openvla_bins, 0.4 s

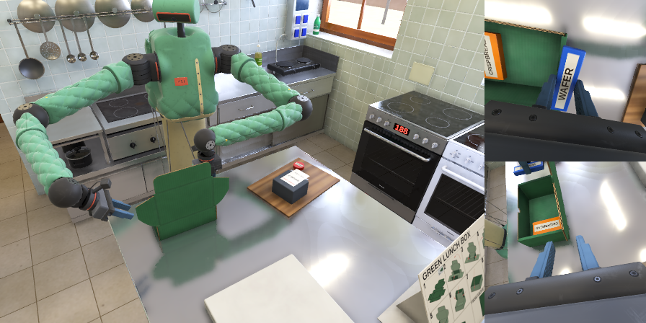R -387 169 1057, 62 37 69, 48 50 -72, 36. L -141 90 1298, -1 82 57, 91 -24 35, 31. Base. Camera 938, 1 -82 -57

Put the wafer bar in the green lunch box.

127 128 128 128 128 128 84 63 160 95 128 120 123 63 128 128 128
